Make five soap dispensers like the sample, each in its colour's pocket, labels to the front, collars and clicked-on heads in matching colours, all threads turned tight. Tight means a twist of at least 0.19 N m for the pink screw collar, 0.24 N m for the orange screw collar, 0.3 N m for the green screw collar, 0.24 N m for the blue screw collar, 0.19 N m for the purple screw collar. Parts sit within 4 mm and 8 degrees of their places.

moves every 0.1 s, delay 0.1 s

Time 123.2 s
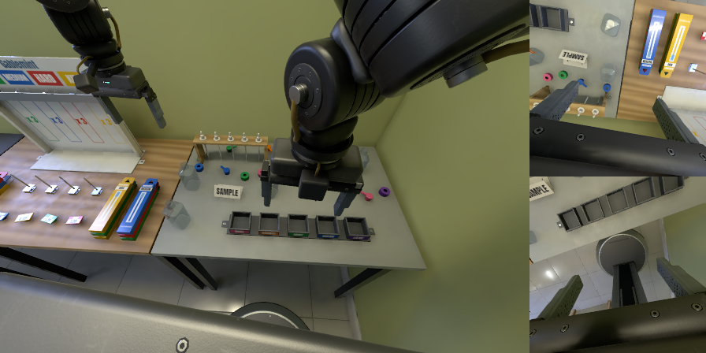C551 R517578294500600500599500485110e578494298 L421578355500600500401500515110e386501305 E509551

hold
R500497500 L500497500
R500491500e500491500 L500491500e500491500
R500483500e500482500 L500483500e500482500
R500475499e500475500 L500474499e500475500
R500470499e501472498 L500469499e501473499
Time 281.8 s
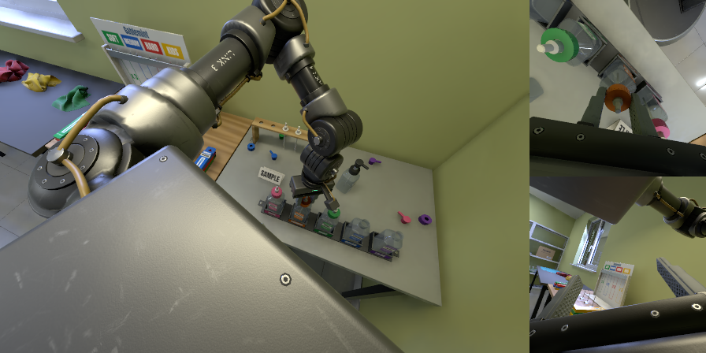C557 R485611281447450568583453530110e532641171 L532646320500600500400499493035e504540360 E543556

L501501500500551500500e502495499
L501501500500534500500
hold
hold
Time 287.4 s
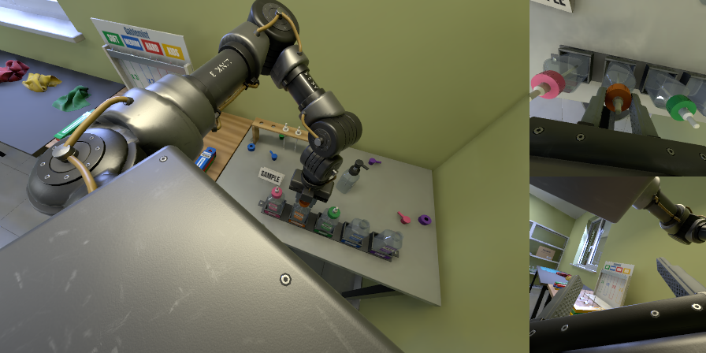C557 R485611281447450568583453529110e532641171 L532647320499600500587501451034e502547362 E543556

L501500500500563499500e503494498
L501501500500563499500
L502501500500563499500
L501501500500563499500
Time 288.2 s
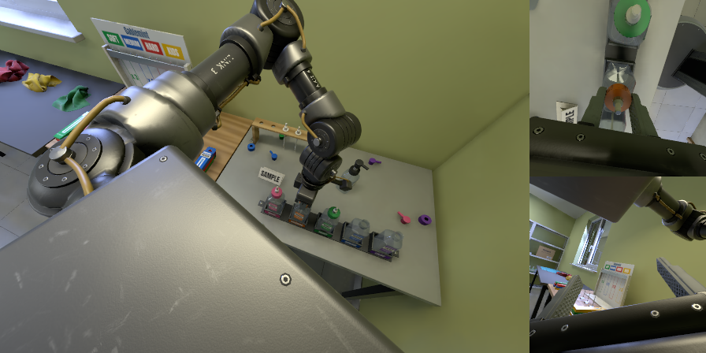C557 R485611281447450568583453530110e532641171 L533647320500600500445500417034e503543361 E543556

L500501499500562500500e503495498
L500501500500563500500
L500501500500563500500
L500501500500563500500e503494498
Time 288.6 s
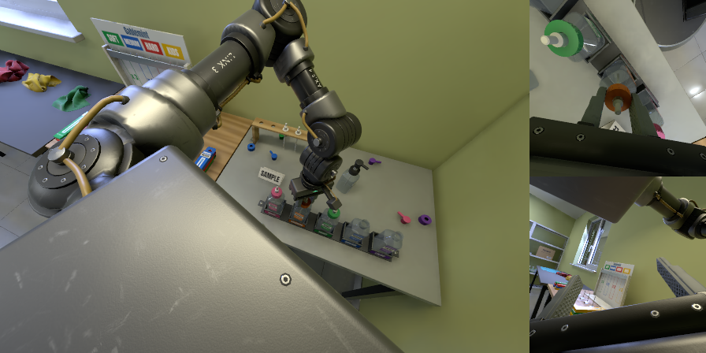C557 R485611281447450568583453530110e532641171 L532647320500600500402500482034e504541360 E543556

L501501500500559500500
L501500500500552500500
L501500500500533500500
L500500500500515499500
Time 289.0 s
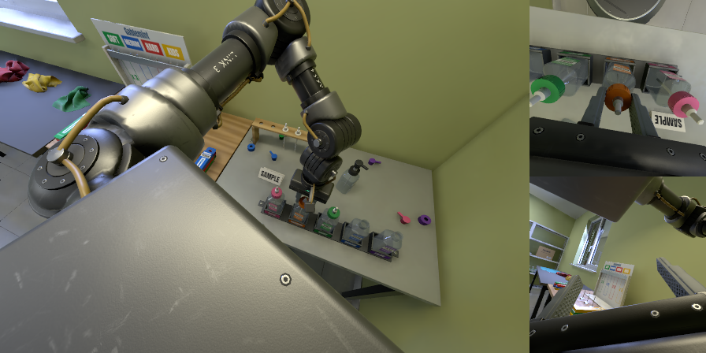C557 R485611281447450568583453529110e532641171 L532648320499600500415500552034e505540359 E543556

hold
hold
hold
L501500500500500500510
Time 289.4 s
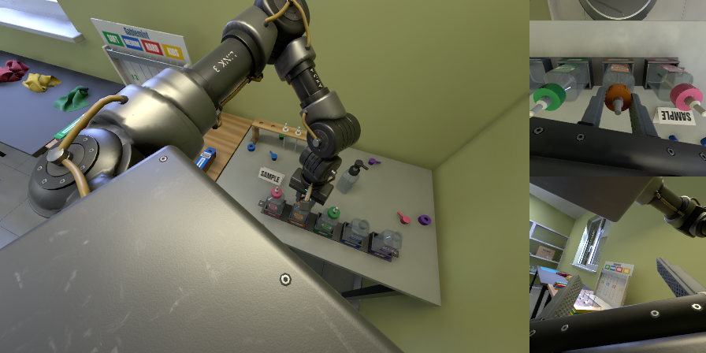C557 R485611281447450568583453530110e532641171 L532648320500600500418500557034e505540359 E543556

L501500500500500500507
hold
hold
L499500500500490500500
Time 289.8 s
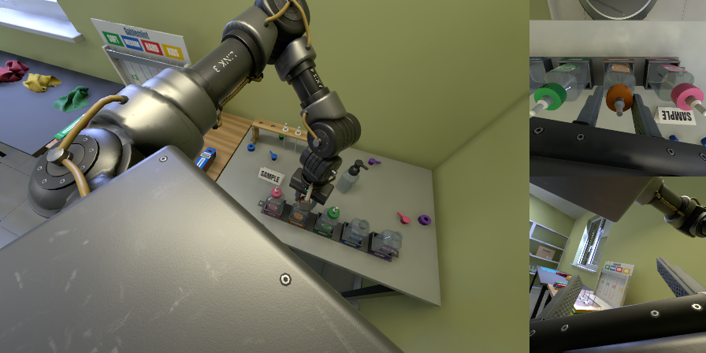C557 R485611281447450568583453530110e532641171 L533648320500600500418500557041e505540359 E543556

L500500500500472500500
L500500500500454500500
L500500500500443500500e498504501
L499500500500438500500
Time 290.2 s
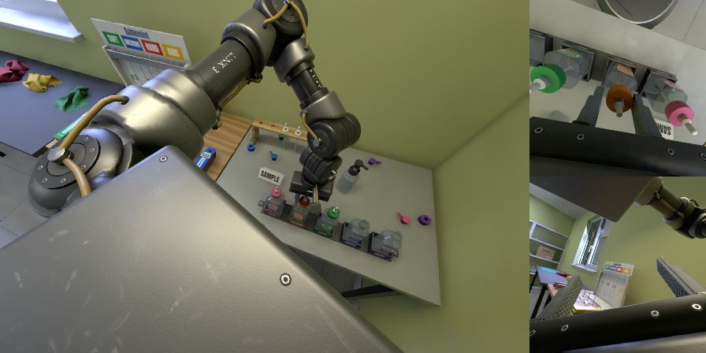C557 R485611281447450568583453530110e532641171 L533648320500600500402500522041e504541360 E543556

L500500500500436500500
L500499500500436500500e498505501
L500500500501436500500
L500500500500435500500
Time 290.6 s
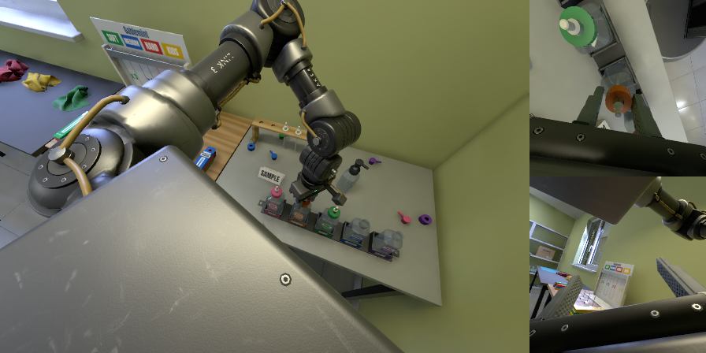C557 R485610281447450568583453530110e532641171 L532647320500600500418500443041e503542361 E543556

L500500499500435500500e499505501
L500500500500436500500
L500500500500436500500
L500500500500436500500e498505501
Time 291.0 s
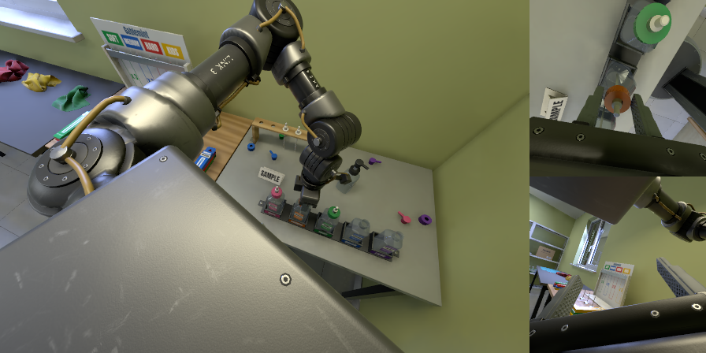C557 R485611281447450568583453530110e532641171 L532647320500600500487500401041e503544361 E543556

L500500500500435500500
L500500500500436500500
L500500500500436500500e499503501
L500500500500436500500
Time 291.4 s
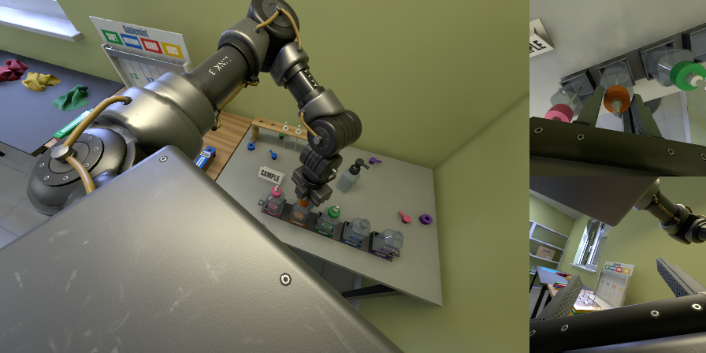C557 R485610281447450568583453529110e531641171 L532646320500600500565500424041e502545362 E543556

L500500500500436501500
L500501500500435500500
Re500501500 L500500500500436500500e499505501
L500500500500435500500
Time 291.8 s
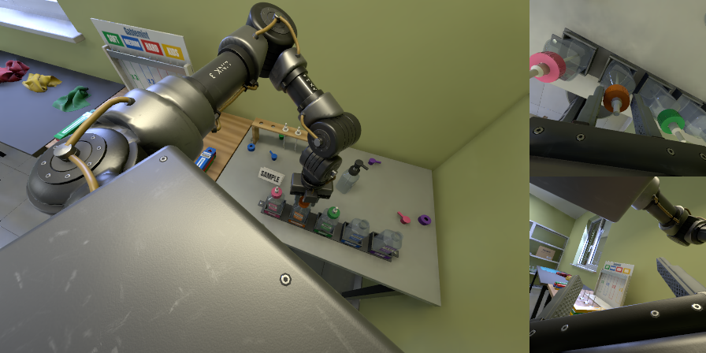C557 R485611281447450568583453529110e532641171 L532648320500600500600500497041e501548362 E543556

L500499500500436501500
L500500500500435500500e499505501
L500500500500436500500
L500500500500436500500
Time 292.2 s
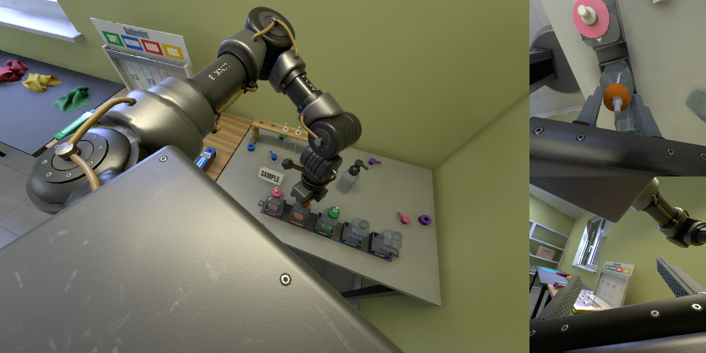C557 R485611281447450568583453530110e532642171 L533648320500600500570500572041e500550363 E543556

L500500500500436500500e499504501
L500500499500442500500
L500500499500452500500
L500499499500468500489
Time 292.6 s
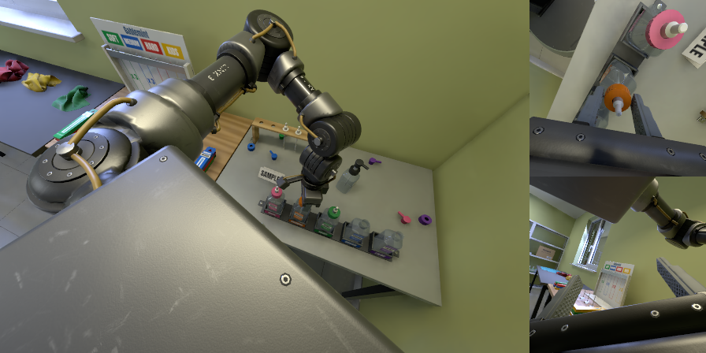C557 R485611281447450568583453530110e532641171 L532647320500600500498500600041e500551363 E543556

hold
hold
L500500500500500500500
L500500500500510500500
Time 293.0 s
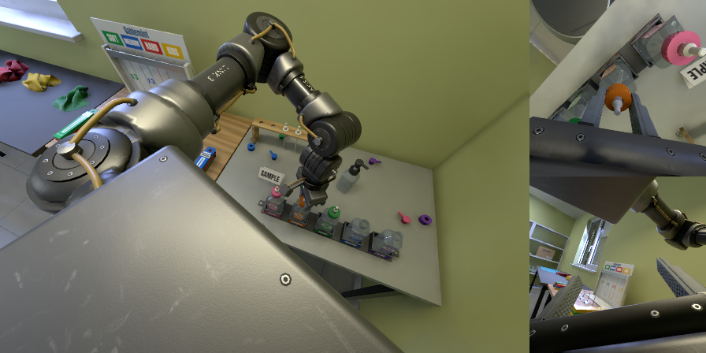C557 R485611281447450568583453530110e532641171 L532647320500600500478500598034e499552363 E543556

L500500500500527500500
L500500500500545500500e503494499
L500500500500555500500
L500500500500561500500
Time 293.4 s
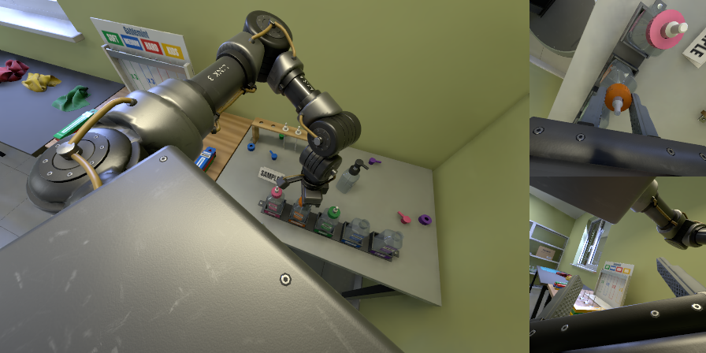C557 R485611281447450568583453530110e532641171 L532647320500600500516500599034e499551363 E543556

L500500500500563500500
L500500501501563500500e504495498
L500500501501563500500
L500500501501563500500
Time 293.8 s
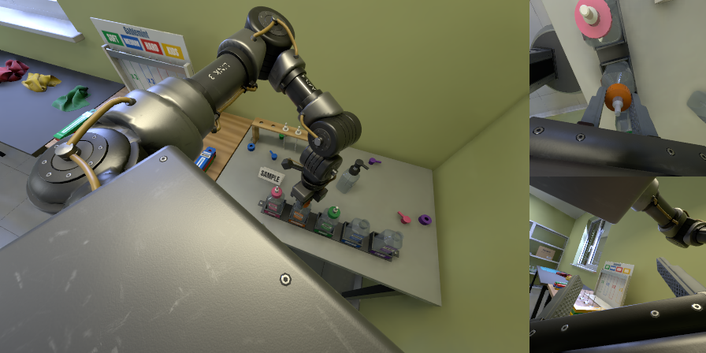C557 R485611281447450568583453530110e532641171 L532647320499600499582501557034e500550363 E543556

L501500501500563499500e503493498
L501500501500563499500
L501500501500563499500
L501500500500563499500
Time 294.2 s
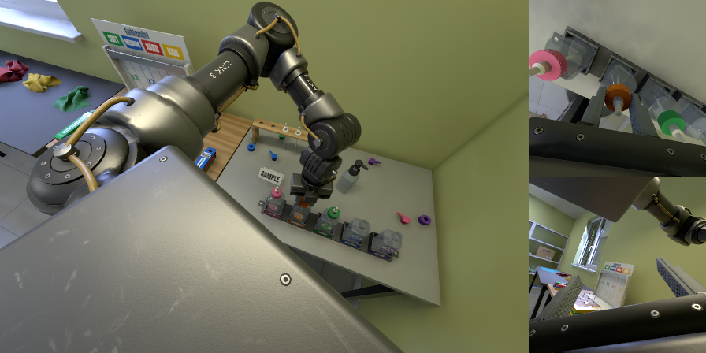C557 R485611281447450568583453529110e532641171 L532648320499600500598501479034e501548362 E543556

L501500500500563499500
L501500500500563499500e503493498
L502500500500563499500
L502500500500563499500
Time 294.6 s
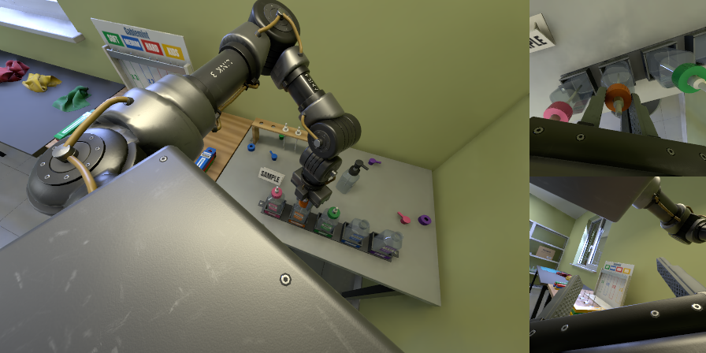C557 R485611281447450568583453530110e532641171 L532648320499600500542500409034e503545361 E543556

L501501500500563499500
L501501500500563499500
L501501500500563499500e502496498
L501501500500563500500
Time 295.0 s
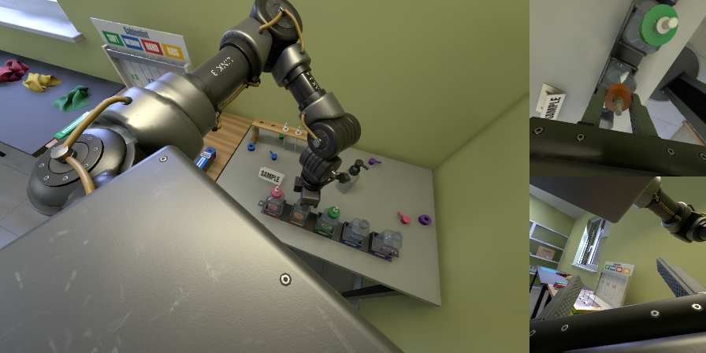C557 R485611281447450568583453530110e532641171 L532648320500600500463500407034e503544361 E543556

L501501500500562500500
L501501500500564500500e503494498
L501501500500564500500
L501501500500563500500
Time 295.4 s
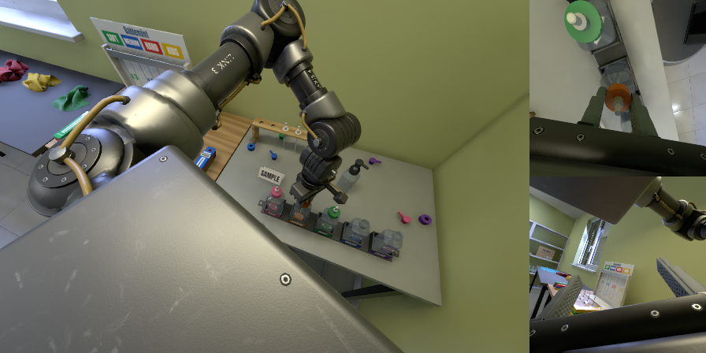C557 R485611281447450568583453530110e532641171 L532648320500600500411500454034e504542361 E543556

L501501500500562499500
L501501500500561499500e502496498
L501501500500556499500
L501500500500543500500
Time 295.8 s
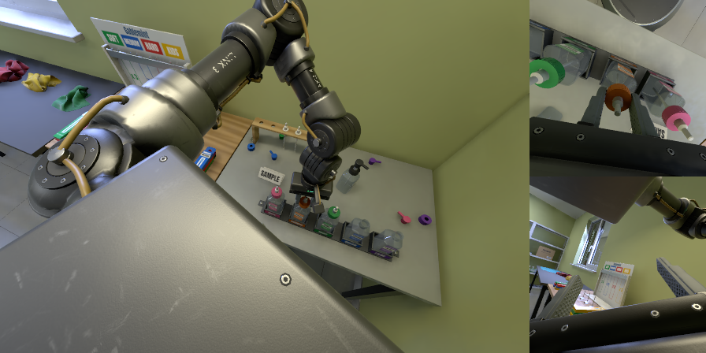C557 R485611281447450568583453530110e532641171 L532648320500600500405500531034e505541360 E543556

L501500500500524500500
hold
L500500500
hold
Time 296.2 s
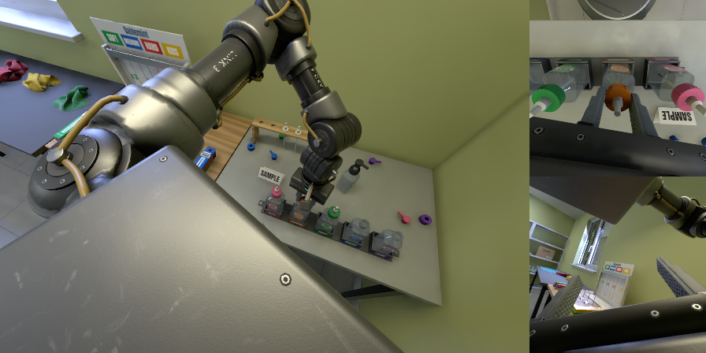C557 R485610281447450568583453530110e532641171 L532647320499600500418500558034e505539359 E543556

L500500500500500499510
L500500500500500499507
hold
hold
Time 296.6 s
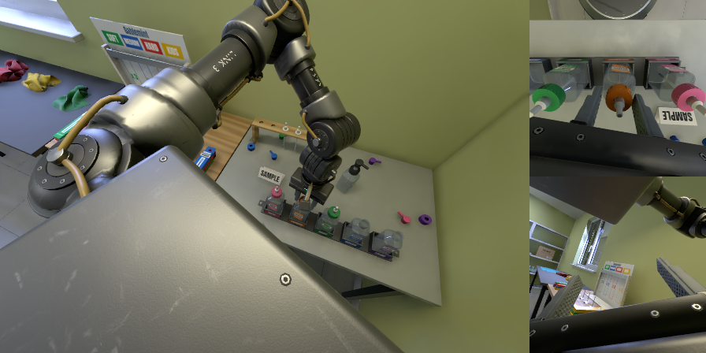C557 R485610281447450568583453530110e532641171 L532648320500600500418501558041e505540360 E543556

L500500499500496500500
L500500499500481500500
L500500500500462500500e500502500
L500500500500447500500
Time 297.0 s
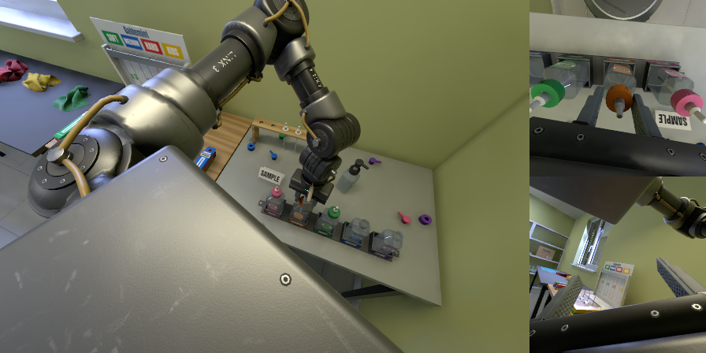C557 R485611281447450568583453530110e532641171 L532648320500600500408501538041e505540360 E543556

L500500500500439500500
L500500500500435500500
L500500501500435500500e499503501
L500500500500435500500
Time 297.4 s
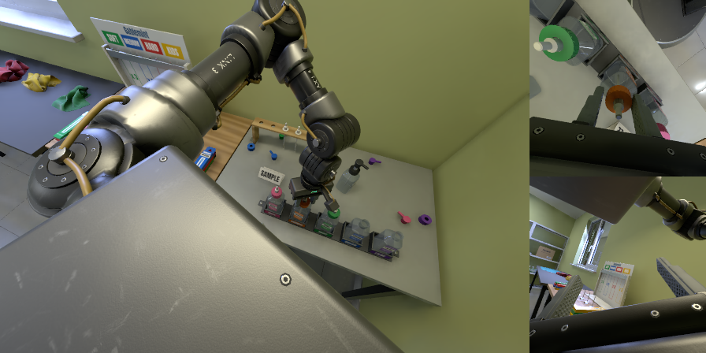C557 R485611281447450568583453530110e532641171 L533648320500600500405500469041e504542360 E543556

L500500500500435500500
L500500499500434500500
L500500500500434500500
L500500500500434500500e498505501
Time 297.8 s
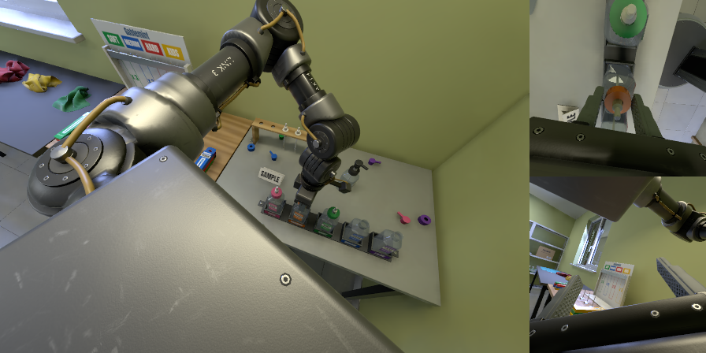C557 R485611281447450568583453529110e532641171 L533648320500600500460500408041e503545361 E543556

L500500500500433500500
L500500500500435500500
L500499500500436500500e500503500
L500500500500447500500
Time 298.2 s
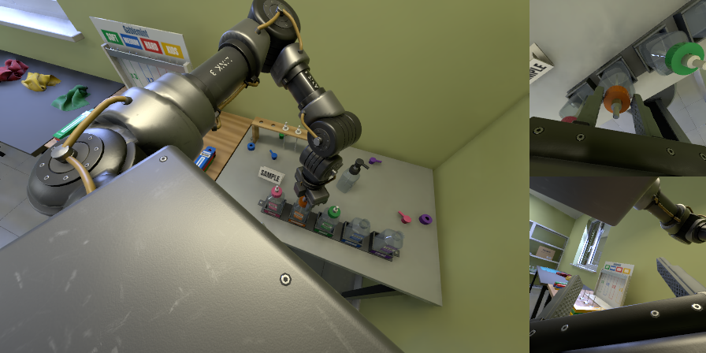C557 R485610281447450568583453529110e531641171 L532647320500600500543500410041e502545362 E543556

L500500500500459500483
L500501500500477500500
L500500500500490500500
hold
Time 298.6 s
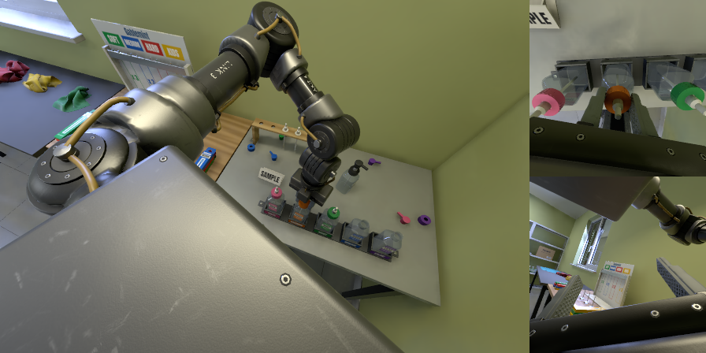C557 R485612281447450568583453529110e532641171 L532649320500600500579500439035e502548362 E543556

L500500499500503500500
L500500499500520500500
L500500500500539500500
L500500500500555500500e503493498
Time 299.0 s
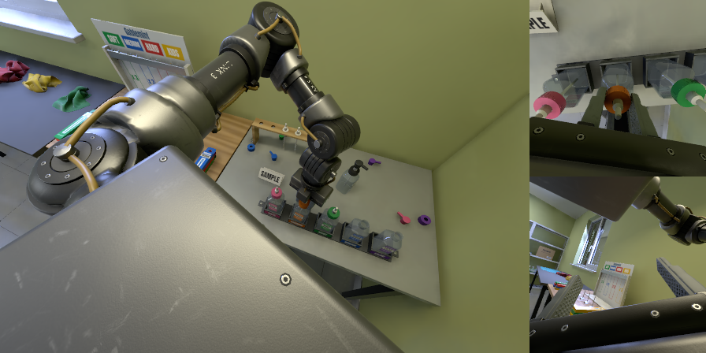C557 R485612281447450568583453530110e532641171 L533649320500600500571500429034e502548362 E543556

L500500500500562500500
L500500500500565500500
L500500500500566500500
L500500501501567500500
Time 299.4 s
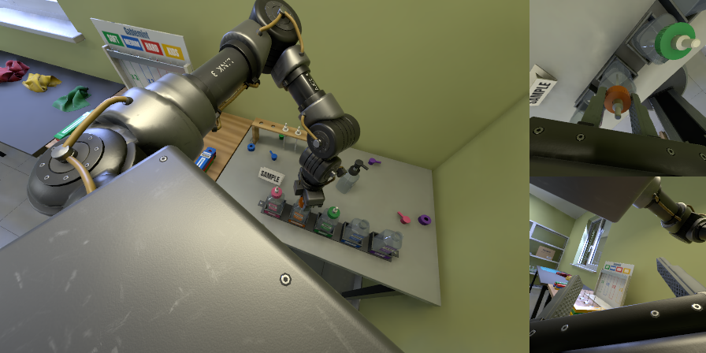C557 R485611281447450568583453530110e532641171 L532648320500600500499500400034e503546361 E543556

L500500501501566499500e504492497
L500500501501557499500
L501500501501546499500
L501500501501533500500
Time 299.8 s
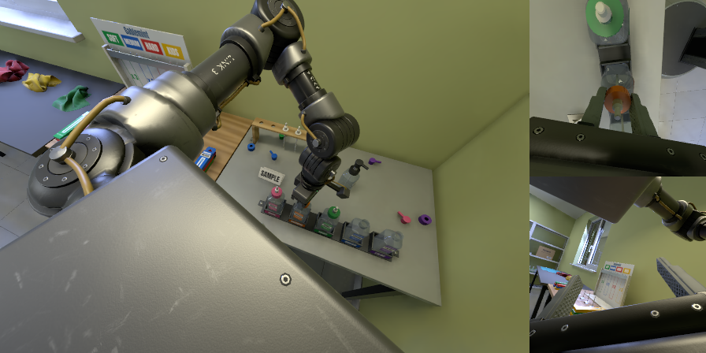C557 R485611281447450568583453530110e532641171 L532648320500600499428500431034e503543361 E543556

L501500501501524500500
L501500501501518499500
L501500501501516499500
L501499501500515499500
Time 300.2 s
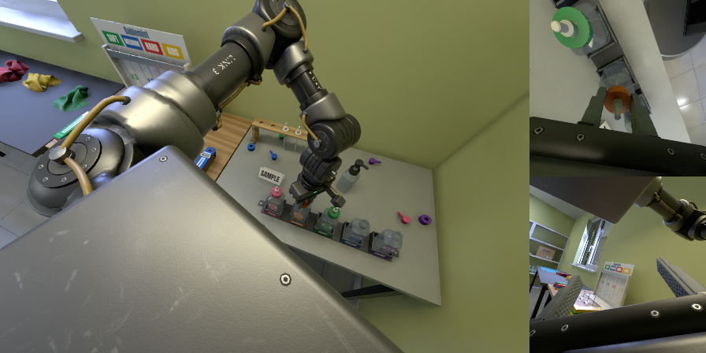C557 R485611281447450568583453529110e532641171 L532648320499600500410499457034e504543360 E543556

L501499501500516499500
L501500501501516499500
L501500500501516499500
L502500501501516499500
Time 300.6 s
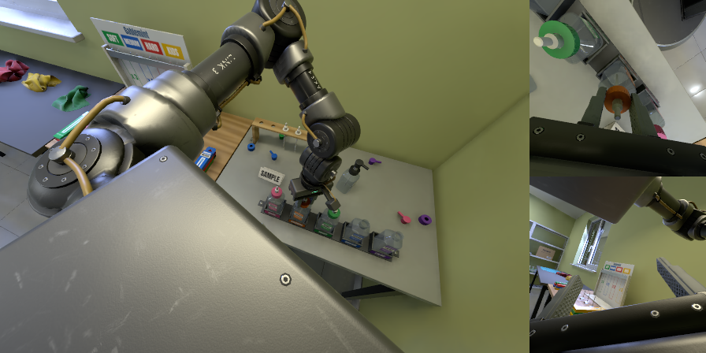C557 R485611281447450568583453530110e532641171 L532648320499600499403499477034e504542360 E543556

L502500501500516499500
L502500501500516499500
L501500501501516498500
L501500500501516498500e502497498
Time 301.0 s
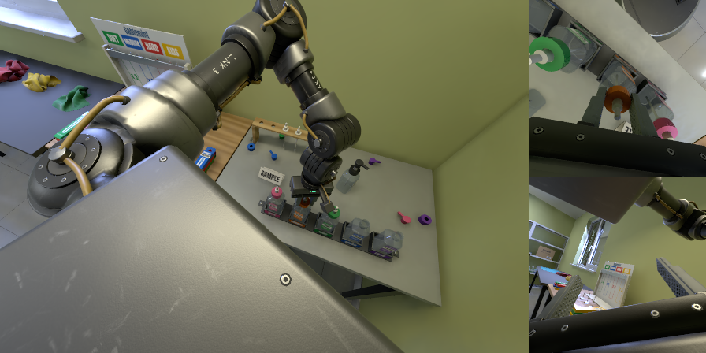C557 R485611281447450568583453530110e532641171 L532648320499600499400499497034e504542360 E543556

L502500500501516499500
L501500500500496500500
hold
hold
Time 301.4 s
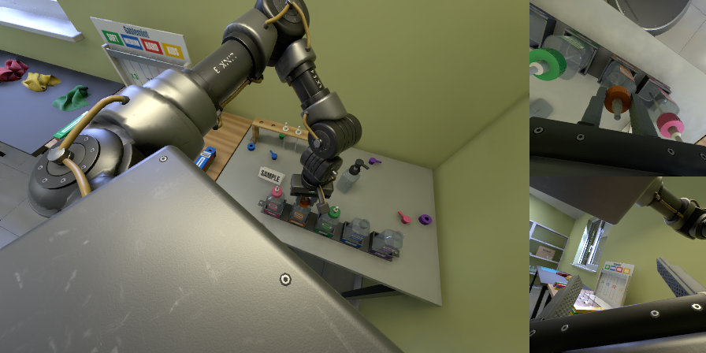C557 R485610281447450568583453530110e532641171 L532648320499600500400499504034e505541360 E543556

hold
hold
L500500500500500500514
hold
hold
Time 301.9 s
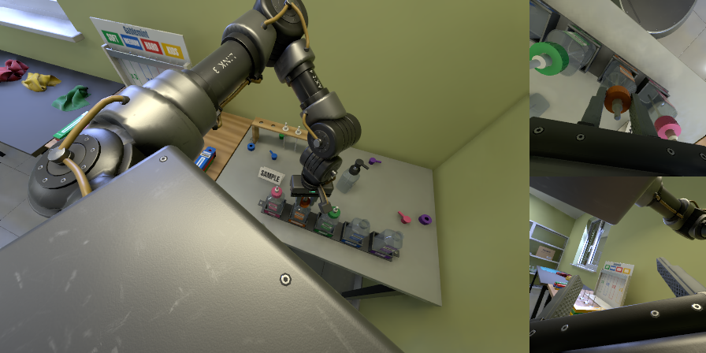C557 R485610281447450568583453530110e532641171 L532648320499600500400499501034e505541360 E543556

hold
hold
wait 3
L500492500
L500481500500500499500
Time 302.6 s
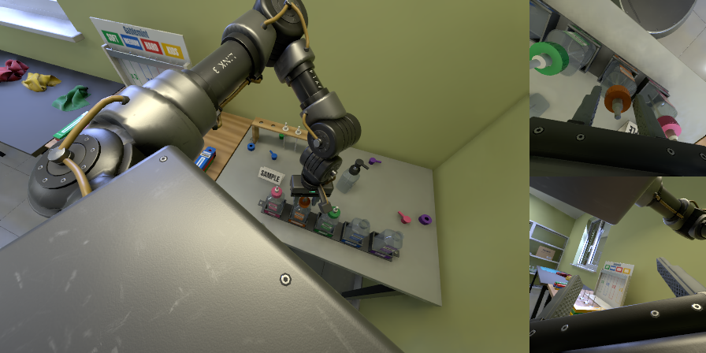C557 R485610281447450568583453530110e532641171 L532648320499600500400499501048e505541360 E543556

L500465500
L500455499
L500458500
L500469500
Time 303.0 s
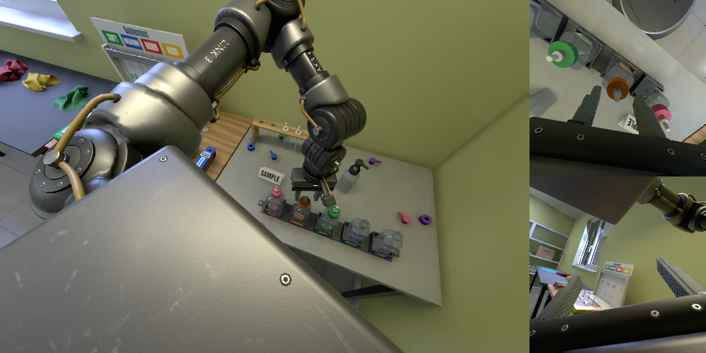C557 R485610281447450568583453530110e532641171 L532637320500600500400500501048e502532360 E543556

L500484500
hold
hold
hold
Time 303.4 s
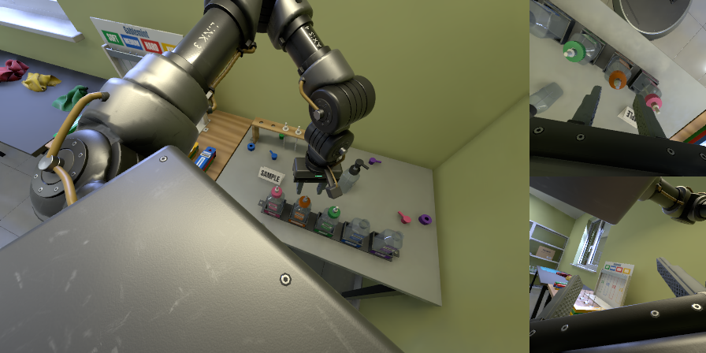C557 R485610281447450568583453530110e532641171 L532629320500600500400500501048e500525359 E543556

hold
B505500495
B517500481
B532499463
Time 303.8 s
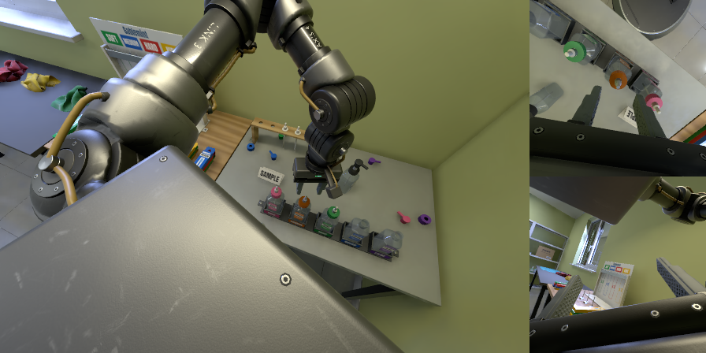C556 R485610282447450568583453529110e532641171 L533629320500600500400500501048e499526360 E543556

L504502502 B540498451
B537498455
B523499473
hold
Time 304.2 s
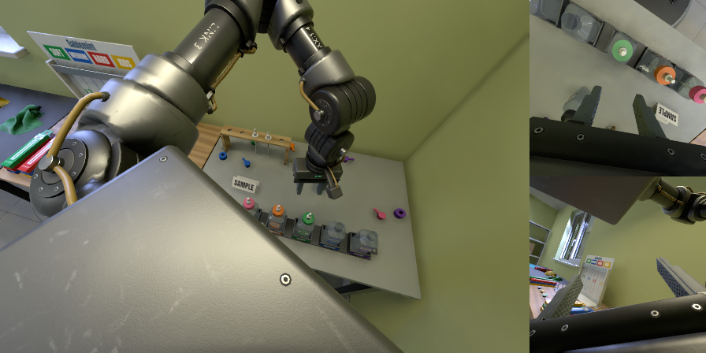C557 R484610281448450569584454530110e529641169 L531630319499600499400499501048e497525357 E543556

L492496495
hold
hold
hold
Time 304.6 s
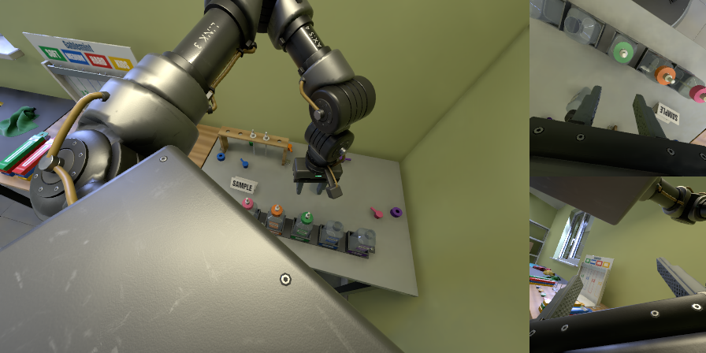C556 R486610282447450568583453529110e533641172 L533629320501600500400501501048e501526360 E543556

hold
hold
hold
hold
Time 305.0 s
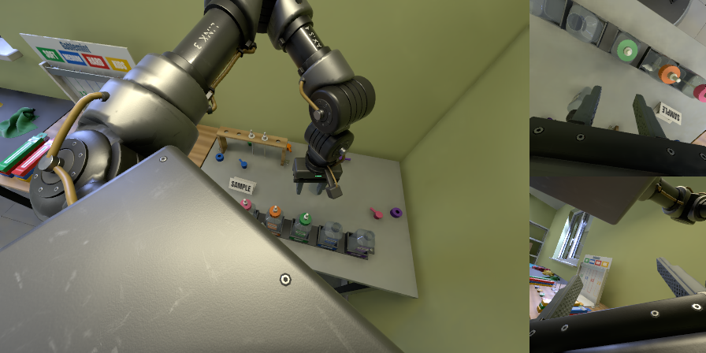C557 R485610281447450568583453530110e532641171 L532629320500600499400500501048e499526359 E543556

hold
hold
L498500506500492500531
L492500513501482500500
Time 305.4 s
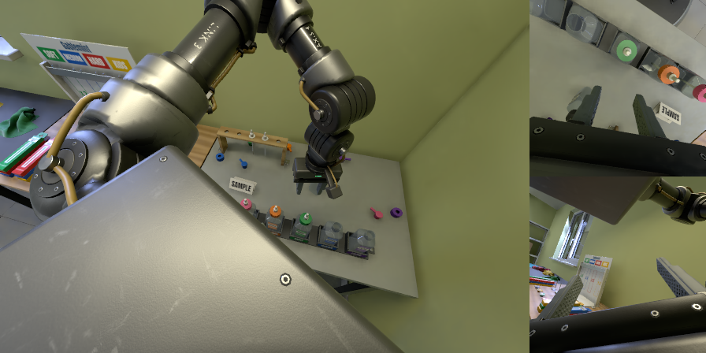C557 R485610281447450568583453530110e531641171 L532629320500600499400500501048e499526359 E543556

L486500527501465500500
L482501538500452500500
L479502545500442500500e454503519
L477502547500438500500e452502517
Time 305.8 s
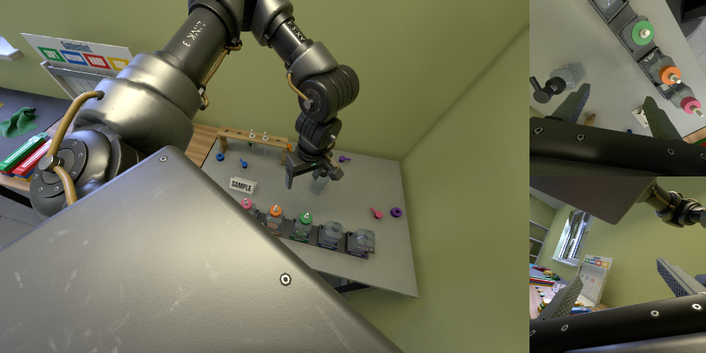C557 R485610281447450568583453530110e532641171 L527629331500600500411500454079e491527364 E543556

L477501547500437500500e453503514
L478500547500438500500e454506512
L477501547501438500500e457507509
L477502548501437500500e459507507
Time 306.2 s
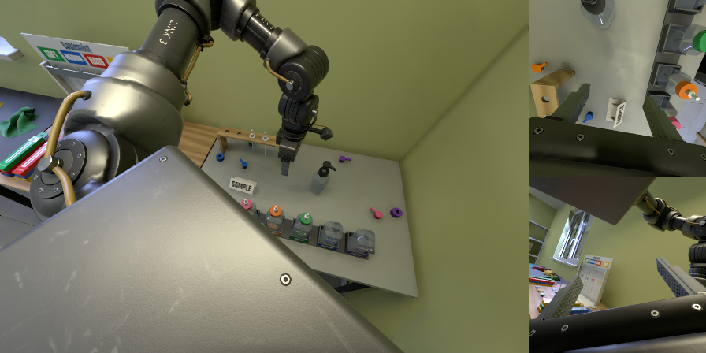C557 R485610281447450568583453530110e532641171 L519630349500600499473499404079e473528370 E543556

L477502547500437500500e462508505
L478501547500437500500e465509504
L477501547500437500500e469509502
L477501548501437501500e474507501
